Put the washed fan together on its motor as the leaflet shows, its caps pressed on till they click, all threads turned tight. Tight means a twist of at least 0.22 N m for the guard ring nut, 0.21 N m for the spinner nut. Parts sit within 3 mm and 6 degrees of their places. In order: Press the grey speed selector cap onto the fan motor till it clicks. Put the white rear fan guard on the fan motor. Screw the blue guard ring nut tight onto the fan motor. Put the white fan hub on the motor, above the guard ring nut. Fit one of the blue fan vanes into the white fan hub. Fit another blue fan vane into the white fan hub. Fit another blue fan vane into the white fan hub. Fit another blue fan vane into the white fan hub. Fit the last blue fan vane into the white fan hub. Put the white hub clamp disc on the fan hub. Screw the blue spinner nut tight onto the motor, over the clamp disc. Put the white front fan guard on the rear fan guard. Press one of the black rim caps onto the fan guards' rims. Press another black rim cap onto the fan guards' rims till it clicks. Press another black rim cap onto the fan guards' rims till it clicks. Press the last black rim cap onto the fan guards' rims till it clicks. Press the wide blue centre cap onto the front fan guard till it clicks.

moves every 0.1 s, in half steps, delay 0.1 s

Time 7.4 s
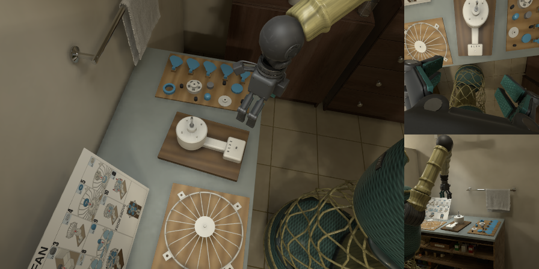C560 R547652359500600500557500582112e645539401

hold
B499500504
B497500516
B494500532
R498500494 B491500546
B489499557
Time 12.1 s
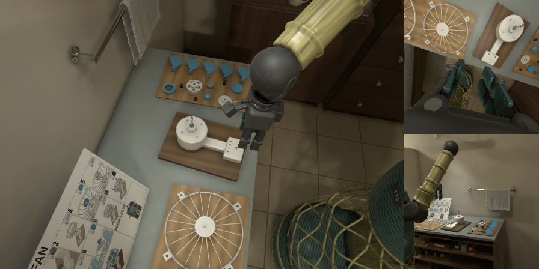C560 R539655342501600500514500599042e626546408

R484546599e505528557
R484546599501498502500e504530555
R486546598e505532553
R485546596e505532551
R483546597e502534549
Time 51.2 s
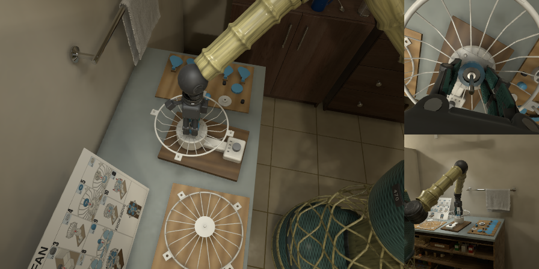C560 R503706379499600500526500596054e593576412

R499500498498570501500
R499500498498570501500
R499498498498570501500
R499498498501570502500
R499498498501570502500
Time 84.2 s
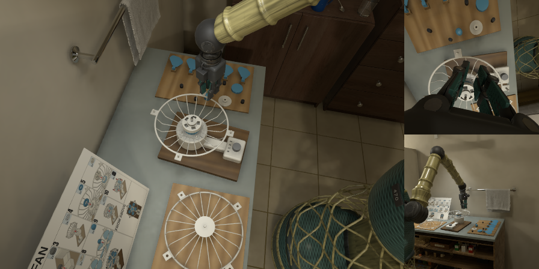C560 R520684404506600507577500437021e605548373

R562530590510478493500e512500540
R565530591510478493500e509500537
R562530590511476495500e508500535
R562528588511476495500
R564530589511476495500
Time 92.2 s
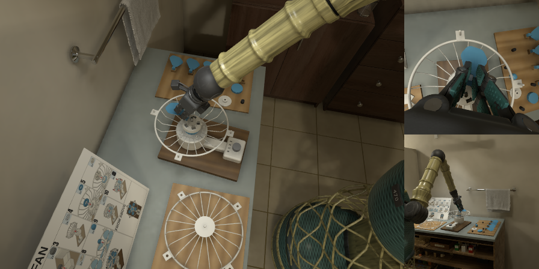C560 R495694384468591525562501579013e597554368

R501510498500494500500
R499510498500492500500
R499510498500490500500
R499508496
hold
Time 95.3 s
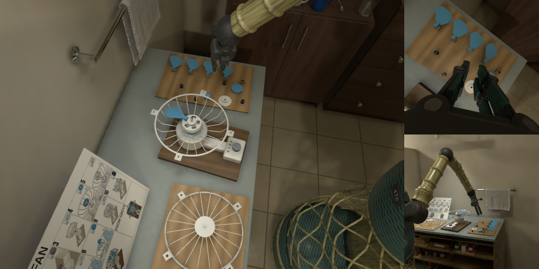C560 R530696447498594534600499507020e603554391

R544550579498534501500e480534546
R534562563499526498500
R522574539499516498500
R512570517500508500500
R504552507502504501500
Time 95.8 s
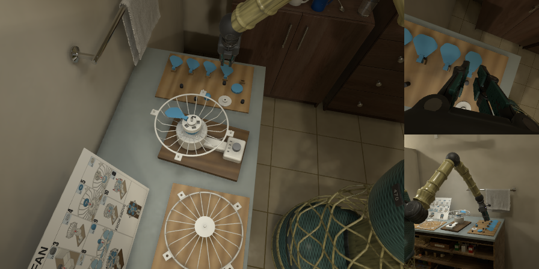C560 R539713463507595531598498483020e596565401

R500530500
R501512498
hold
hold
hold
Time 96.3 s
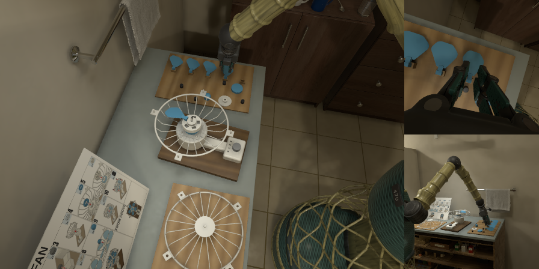C560 R540719464507594532598499481021e593568400

hold
R499500498
hold
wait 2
R501514498
R505530494498500499500
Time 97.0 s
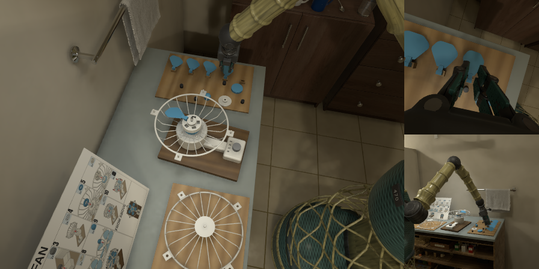C560 R539720464507594532598499482021e592569400

R503538495
R500534500e488522508
R502520499e493514506
Re499504502
hold
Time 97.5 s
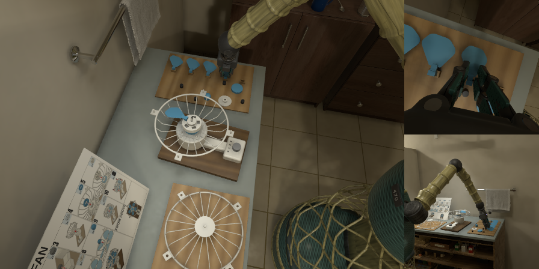C560 R540727463508595531598498482020e589573402

R500498500500500500480
hold
hold
hold
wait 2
R500484500
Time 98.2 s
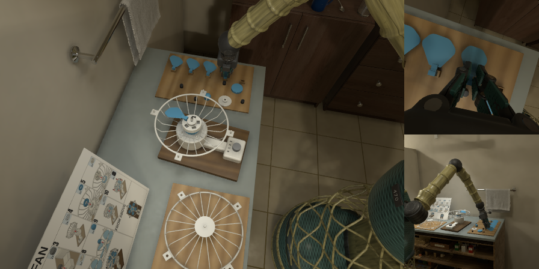C560 R540727463508595531598498482013e590573402

R500468500
R500454500
R501444496501498502500
R493428483500482500500e544448493
R488420466502462499500e557440493
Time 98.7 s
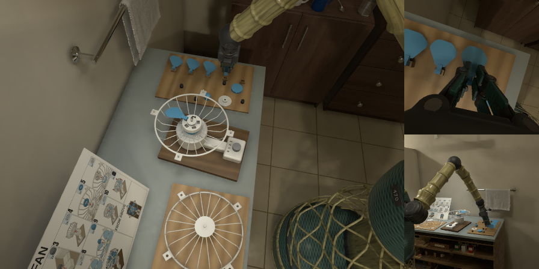C560 R540716463506595532599499484013e597564400

R483430449502444499500e556442492
R477448436502432501500e553450495
R472460433502426501500e552460505
R472466433500424500500
R474468435500424500500
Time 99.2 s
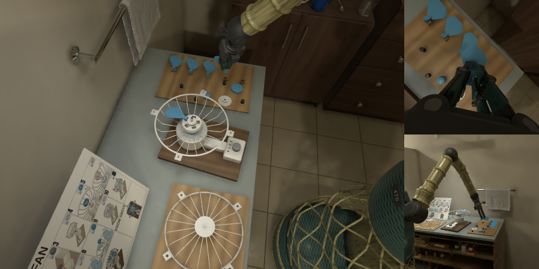C560 R533700448487594532591498542013e612551400

R475468432501424502500
R475468432501424502500
R474466433499424502500e573506597
R474466433499424502500e575524617
R476468434499424502500e569544625
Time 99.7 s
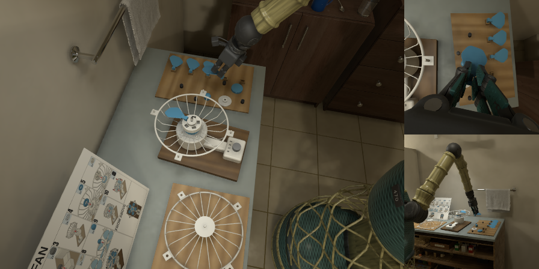C560 R526691429468594516541498591013e629550420

R475468432499426502500e561562626
R475468430499426502500
R475468432498424501500
R476468434496424501500
R476468434496424501500
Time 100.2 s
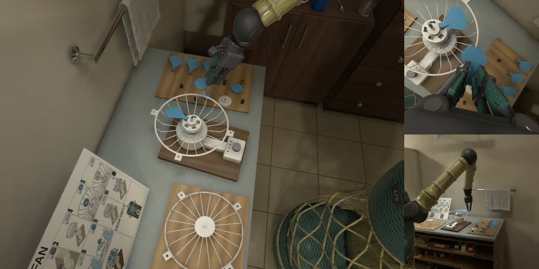C560 R520682410465593491471498596013e639569448

R475470432496424501500
R475470430496424501500e466578541
R477468430496424501500e455566524
R478468434496424501500e445552506
R477470432496424501500e436542490
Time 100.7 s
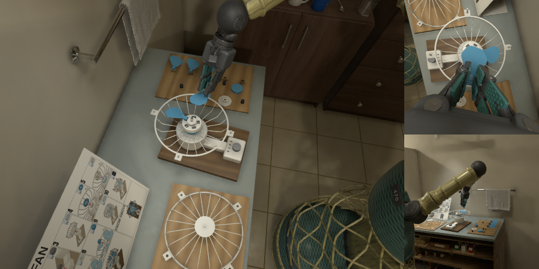C560 R513673392480592468415500553013e630587456

R477478430496424501500e427538478
R477490432498426499500e420536470
R478514434498426499500
R480542439498432501500
R487568456498452501500
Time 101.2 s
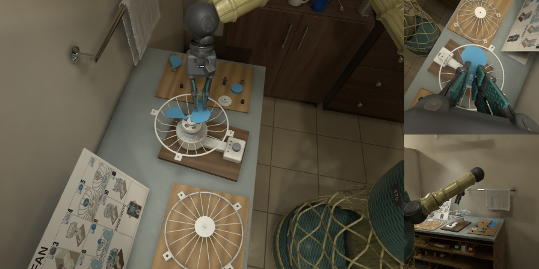C560 R507672374507591460401500484013e608597447

R495580476500476500500
R500568492500490500500
R499548498
R500524500501500502500
hold
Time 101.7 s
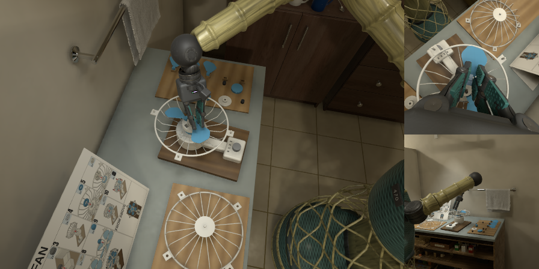C560 R506689370514591461406501467013e601603445

hold
hold
hold
R499500498
hold
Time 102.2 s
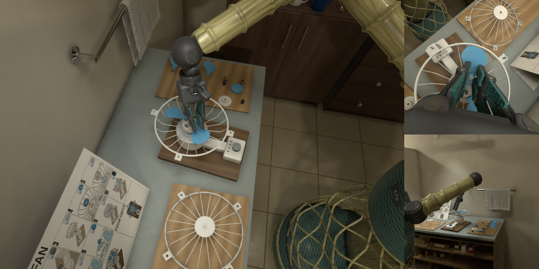C560 R506689370513591462405500467013e601603445

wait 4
R498502501
R497506503498502501500
R495508506e500514506
R497510503
R498510501499500498500
R499510498
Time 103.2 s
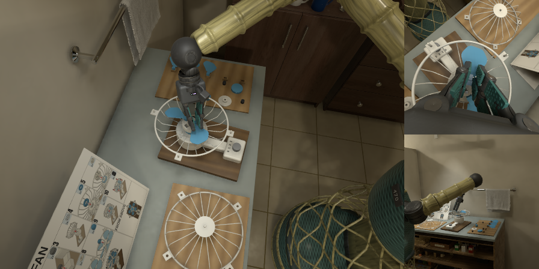C560 R505691371513591461405500468013e601605446

R501510498
R503508495
R503508495
R501508498
R500510500501500502500
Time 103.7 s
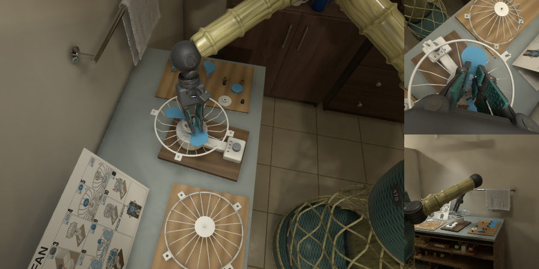C560 R505694370514591460405501468013e600606446

R502510499502498501500
R502510499502498501500
R501510498502498501500
R502508499502498501500
hold
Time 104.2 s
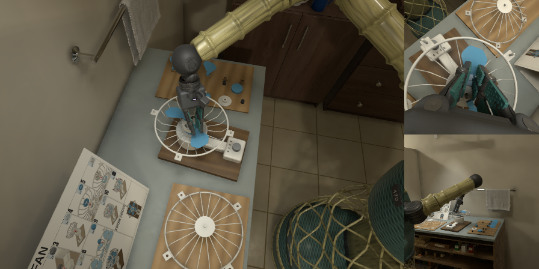C560 R506696370513592462406500467013e600606445

hold
hold
R500500500
hold
hold
hold
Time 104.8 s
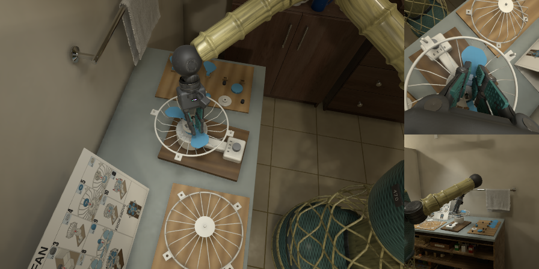C560 R506696370513592463406500466013e600606445

R499500498500500500510
R499500498500500500507
hold
hold
R502492499
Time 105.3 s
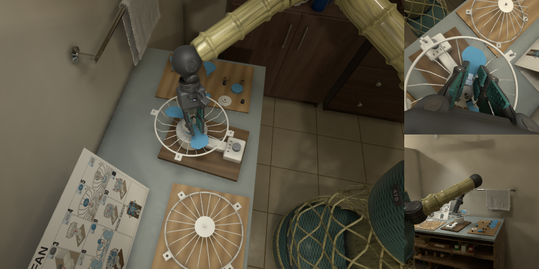C560 R506696370513592462406500466020e600606445

R502474499
R501452502500502500500
R498428509500510500500
R493422525500526500500
R487444548500552500500e547468524
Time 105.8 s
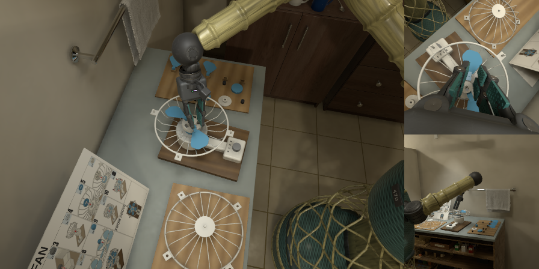C560 R505682373509592461403500476020e605599446

R483474568502570499500e555474531
R481498575502576499500
R480512573500576500500
R480516571502576499500
R480518573502576499500
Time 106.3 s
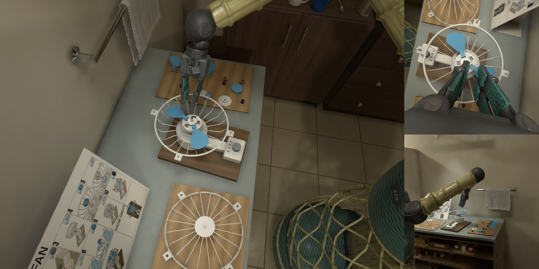C560 R500682392484592465410500543020e617592452

R481518575502576499500e522460489
R481518577504576499500e515454479
R483518574504576499500
R482516572502576499500
R482516572502576499500
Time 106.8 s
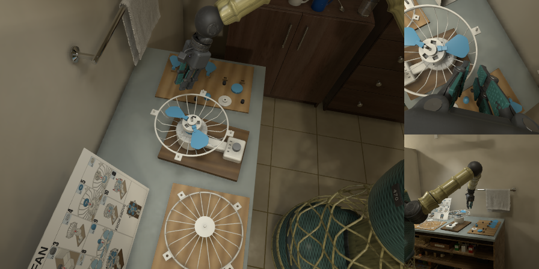C560 R494687413466593485461501592020e620579445

R481518575503576497500
R483520574503576497500
R481518575501578498500e448462409
R483516574501578498500e442478411
R483516574501576498500e436492413
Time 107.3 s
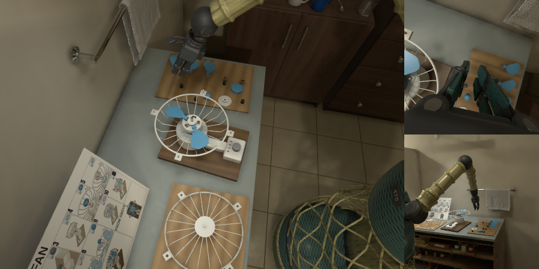C560 R490692434467594511532501595020e608569424

R483518574501576498500e432504418
R482520572501578498500e430520427
R482520572501578498500e429536438
R484520572501576498500e433548449
R484520572501576498500e435560463
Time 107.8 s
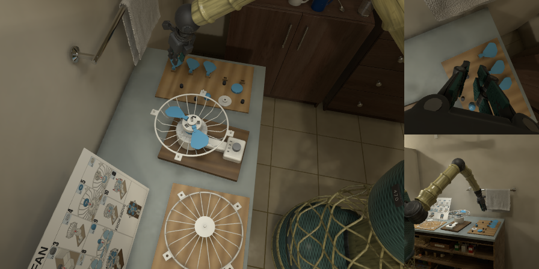C560 R485697455483594529587500550020e591576408

R484526572501576498500
R484536572500576500500
R484552565500570500500
R490572549500552500500
R494578529500530500500
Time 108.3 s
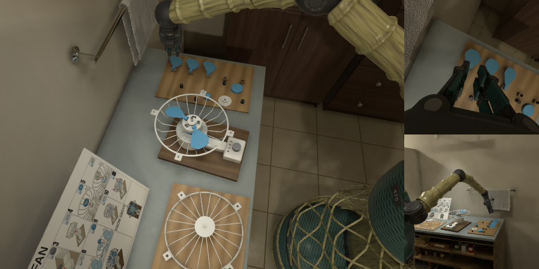C560 R481709473505595532599499487020e575601406

R499562511502514499500
R500538500
R501516496
hold
R500498500
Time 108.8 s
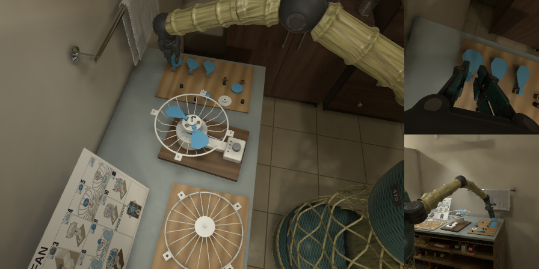C560 R481719474507594532598499481020e572609406

hold
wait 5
R501498498
hold
hold
R499498498
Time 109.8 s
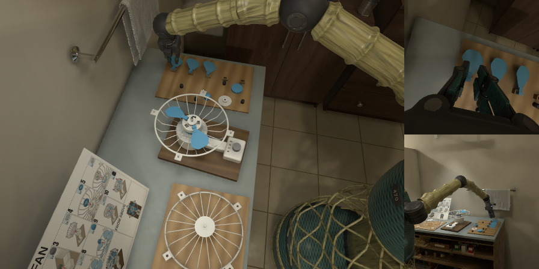C560 R481719474507594532598499481020e572609406

hold
hold
R502512499
R502530501
R501538502e495526512
R498534501
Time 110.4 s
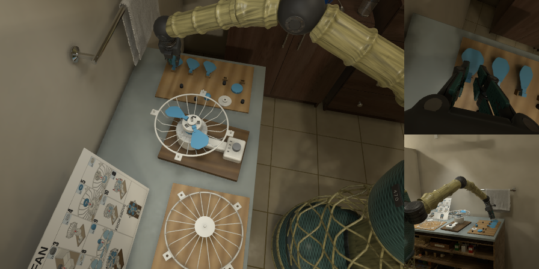C560 R481724474508594532598498482020e571612407

R500522500498502501500
hold
R501498498500500500500
R501498498500500500480
hold
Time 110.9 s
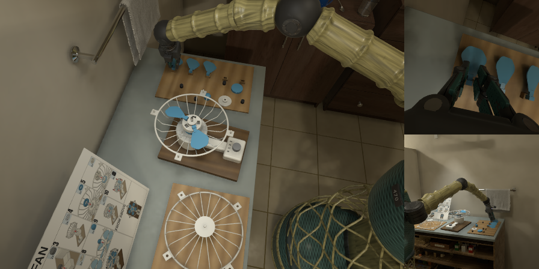C560 R481727474508595532598498481017e571614408

hold
hold
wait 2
R500484500
R501470502
R501452502
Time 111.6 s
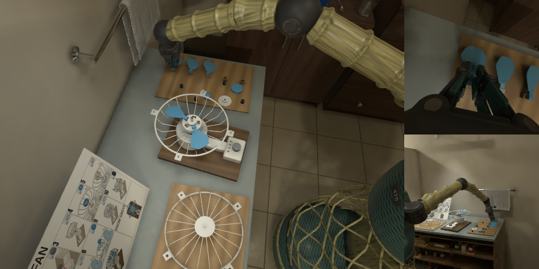C560 R481725475508595531598498481013e571613408

R503442497
R506428479
R509416462
R516420437502502499500
R523434416504504499500
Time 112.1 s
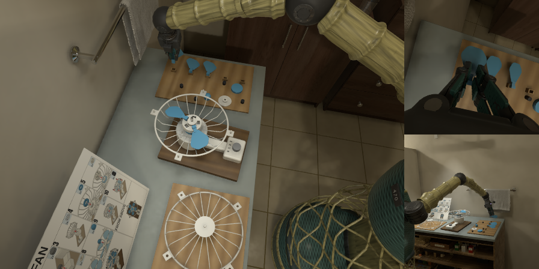C560 R482707470507595532598499481013e575596402

R526444407504504499500e518420434
R526448405e520426435
R528450404501504498500e522432433
R528450404503504497500
R525450403504504499500
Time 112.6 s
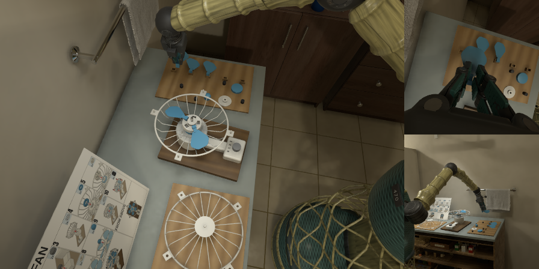C560 R490692445508593535597500477013e581575382

R525450403502504499500
R528450404501504498500
R528450404501504498500e533454436
R525452403
R528452404501504498500
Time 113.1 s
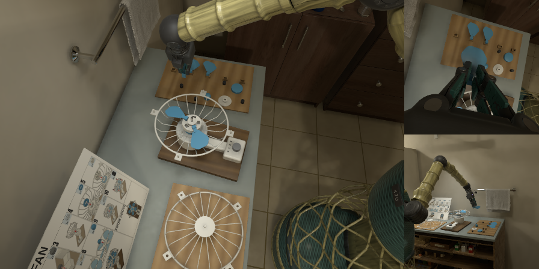C560 R497679419510592537597500475013e590561363

R527452402502504499500
R526462400504504499500
R526494405e520484434
R522532414501502498500e505500446
R514566443499502498500e484516469
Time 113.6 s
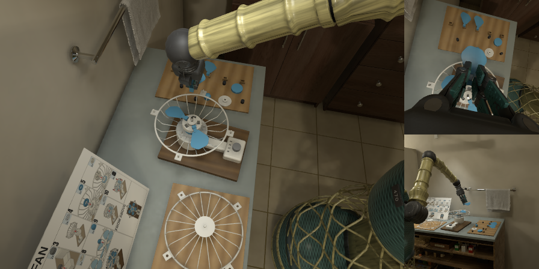C560 R504671393511591539596500472013e596555344

R507582473e472524512
R499572490e475522526
R500550500e481520514
R502522499e491510505
R501506498e498502501
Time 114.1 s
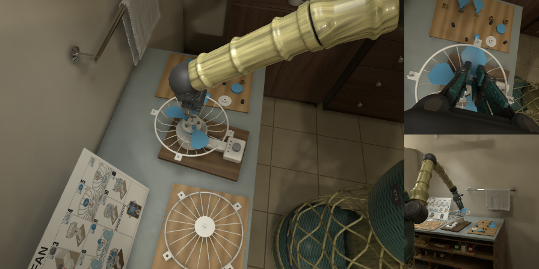C560 R505688388512591539596499471013e591560346

hold
hold
hold
hold
hold
hold
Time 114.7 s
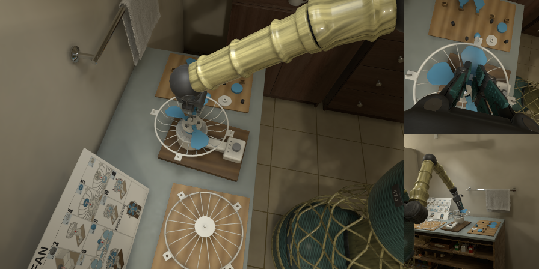C560 R505689388512591539596500471013e591560346

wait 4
R499504498
R499508496
R499510496500502500500
R499510496
R499510498
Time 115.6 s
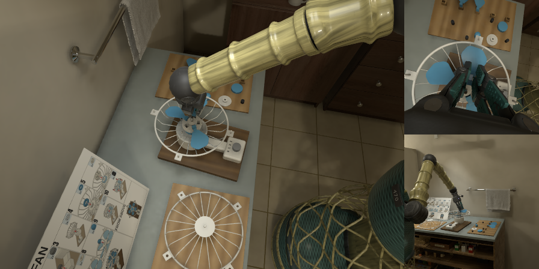C560 R505690387512591539595500470013e590562345

R499510498
R500510500
R501510504
R502508506
R501508502
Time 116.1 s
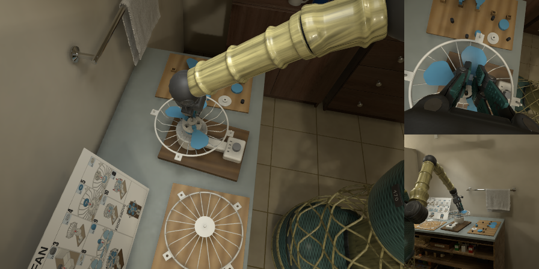C560 R505693388512591539596500470013e588563345

R499508498
R500512500500498500500
R500512500
R502510499501498502500
R500506500
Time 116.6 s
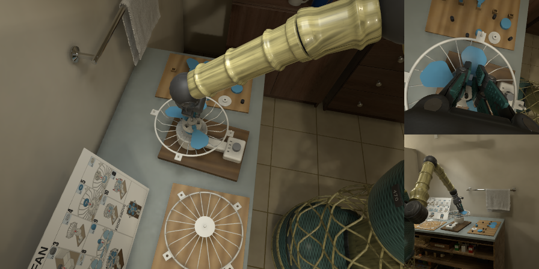C560 R505696388512592539596500471013e587564345

R500504500
R500504500
hold
hold
R500500500
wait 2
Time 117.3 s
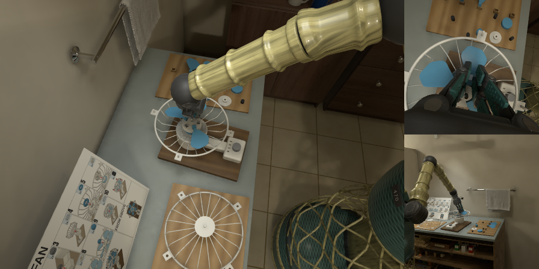C560 R505696388511592539596500472013e587564345

hold
R500500500500500500510
R500500500500500500507
hold
hold
R502494499
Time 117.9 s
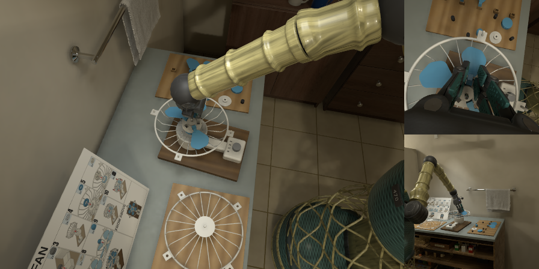C560 R505696388511592539596500472020e587564345

R502478499
R501456502
R502430508
R505424524
R513448557498498499500e526470546
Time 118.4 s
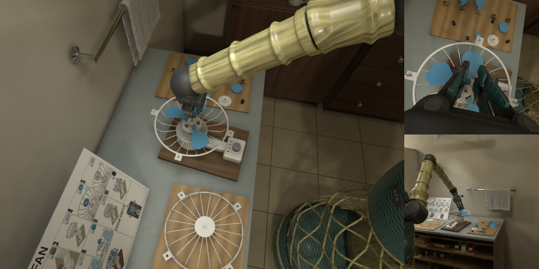C560 R505685389511591539596501472020e593558346

R518480587498496499500e514480569
R518512603496496501500
R518528601496496501500
R519534597
R519534597498496501500e494514569
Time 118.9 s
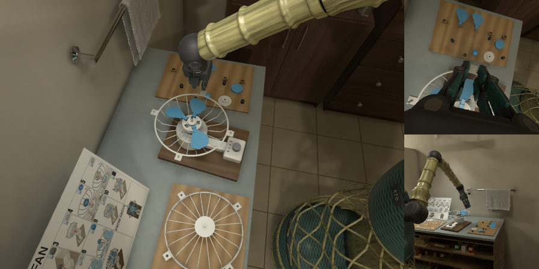C560 R510684413510593536597500475020e594557364

R520532601498496501500e498514576
R520532601498496501500e497516574
R519532599498496501500e497520572
R519532597498496501500e499522573
R519532599498496501500e502524575
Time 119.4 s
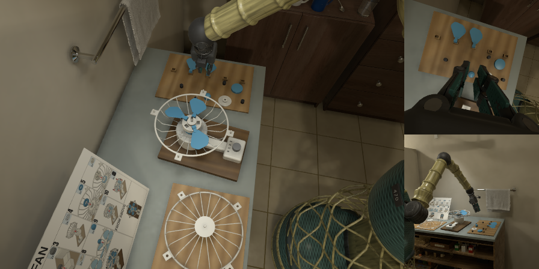C560 R515694440508594534598499478020e594561385

R521538598e500528575
R517548591498498501500e497534572
R515560577498496501500
R512574553
R504574528
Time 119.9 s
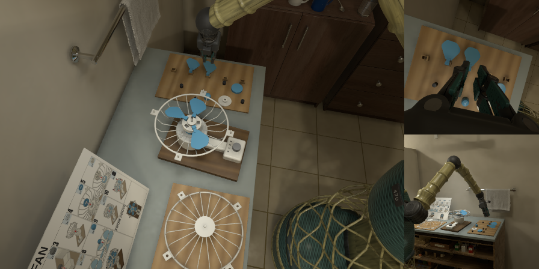C560 R520707464508594532598498481020e592572403

R500560508
R500540500
R501518498
hold
hold
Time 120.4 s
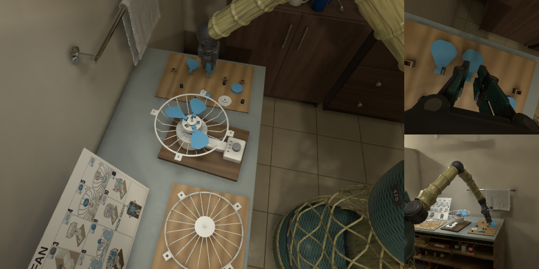C560 R520719467507594532598499481020e587578404

hold
hold
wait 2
R501516502
R501530502498500501500e494520516
R501536502e493522517
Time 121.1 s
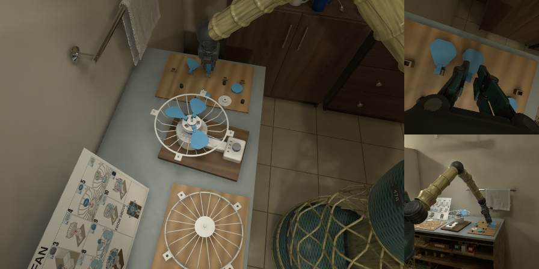C560 R520722467507595532598499481020e586580406

R500530500e492518507
R501516498
R501504498
hold
R500500500500500500480
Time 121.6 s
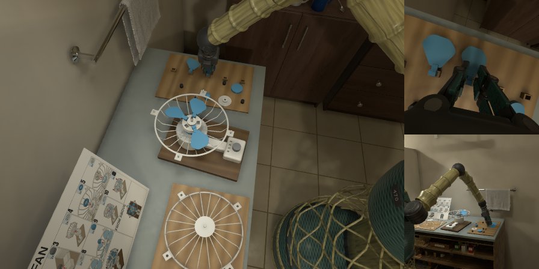C560 R520727467507595531598499481020e585583407

hold
hold
hold
hold
hold
R501484498
